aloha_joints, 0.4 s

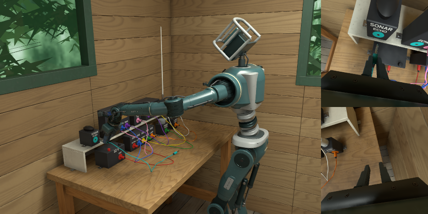R joints 81 88 -97 120 62 -52 42, 441 -397 980, 50 0 -87, 0 -100 0, 27. L joints 73 68 -79 61 91 -54 -9, 572 567 984, 49 0 -87, 0 -100 1, 13. Torso joints 465. Base. Camera -486 1632 1559, 53 -81 -26, -84 -54 -3
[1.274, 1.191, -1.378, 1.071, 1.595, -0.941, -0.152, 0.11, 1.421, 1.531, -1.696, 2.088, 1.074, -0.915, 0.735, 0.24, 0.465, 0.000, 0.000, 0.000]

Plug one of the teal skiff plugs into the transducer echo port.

[1.275, 1.150, -1.369, 1.019, 1.597, -0.932, -0.169, 0.00, 1.421, 1.531, -1.697, 2.087, 1.074, -0.914, 0.735, 0.24, 0.465, 0.000, 0.000, 0.000]
